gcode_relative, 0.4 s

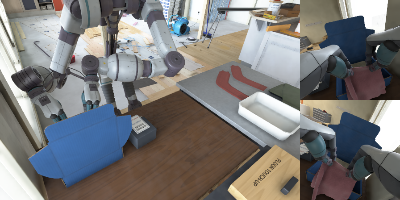R 470 -482 155, 20 21 -96, 98 0 20, 0, tips 22 44 154, 25 64 155, 9 55 84. L 475 -393 157, 19 -37 -91, -98 0 -21, 0, tips 21 -49 154, 24 -69 156, 9 -55 83. Base. Camera 1116 -518 736, -63 47 -61, 58 82 3

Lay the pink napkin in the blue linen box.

T1 G91 G1 X23.7 Y0.7 Z-15.8 A0.2 B-3.6 C0.0 S0.0
T2 G91 G1 X23.9 Y0.3 Z-15.9 A0.0 B-3.5 C0.0 S0.0
T2 M100 (thumb) 0.9 -3.1 -1.3
T2 M100 (index) 0.5 2.5 -1.4
T2 M100 (middle) 0.0 -1.0 -3.2
